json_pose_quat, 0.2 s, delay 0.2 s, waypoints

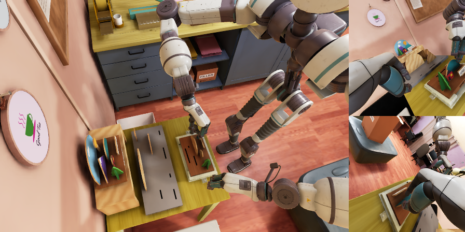R 509 52 81, 26 18 -95, -37 93 8, 7, tips 21 38 153, 23 78 155, 9 54 93. L 557 318 147, 35 -32 -88, -77 44 -46, 13, tips 21 -41 153, 30 -74 155, 6 -75 154. Base. Camera 818 464 1039, -23 -48 -85, -91 41 1
{"right": {"position": [0.509, 0.052, 0.081], "rotation": [0.144, -0.178, 0.971, 0.068], "gripper": 0.007, "thumb": [0.021, 0.038, 0.153], "index": [0.023, 0.078, 0.155], "middle": [0.009, 0.054, 0.093]}, "left": {"position": [0.557, 0.318, 0.147], "rotation": [0.077, -0.475, 0.846, -0.230], "gripper": 0.013, "thumb": [0.021, -0.041, 0.153], "index": [0.030, -0.074, 0.155], "middle": [0.006, -0.075, 0.154]}, "base": [0.000, 0.000, 0.000]}

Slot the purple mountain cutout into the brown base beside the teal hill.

{"right": {"position": [0.492, 0.075, 0.086], "rotation": [0.177, 0.007, 0.984, 0.032], "thumb": [0.021, 0.039, 0.153], "middle": [0.009, 0.054, 0.091]}, "left": {"position": [0.556, 0.318, 0.147], "rotation": [0.081, -0.477, 0.845, -0.228], "middle": [0.006, -0.074, 0.154]}}
